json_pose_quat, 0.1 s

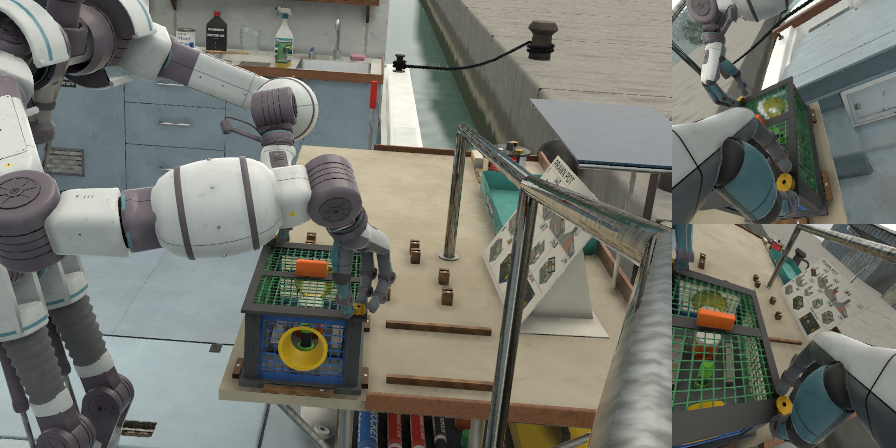R 751 -312 1049, 0 -1 -100, 41 91 -1, 27, tips 21 34 153, 30 82 154, 5 82 154. L 513 -51 1050, -1 1 -100, -51 86 1, 27, tips 22 -34 153, 30 -82 155, 6 -82 154. Base. Camera 1020 -1632 1659, -22 92 -33, 97 25 6
{"right": {"position": [0.751, -0.312, 1.049], "rotation": [0.001, 0.212, 0.977, -0.004], "gripper": 0.027, "thumb": [0.021, 0.034, 0.153], "index": [0.030, 0.082, 0.154], "middle": [0.005, 0.082, 0.154]}, "left": {"position": [0.513, -0.051, 1.050], "rotation": [0.005, 0.265, -0.964, -0.005], "gripper": 0.027, "thumb": [0.022, -0.034, 0.153], "index": [0.030, -0.082, 0.155], "middle": [0.006, -0.082, 0.154]}, "base": [0.000, 0.000, 0.000]}

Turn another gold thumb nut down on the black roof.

{"right": {"position": [0.752, -0.312, 1.049], "rotation": [-0.003, -0.012, 1.000, -0.005], "thumb": [0.021, 0.035, 0.153], "middle": [0.005, 0.081, 0.154]}, "left": {"position": [0.514, -0.053, 1.050], "rotation": [-0.002, 0.474, -0.881, -0.003], "index": [0.030, -0.081, 0.155]}}
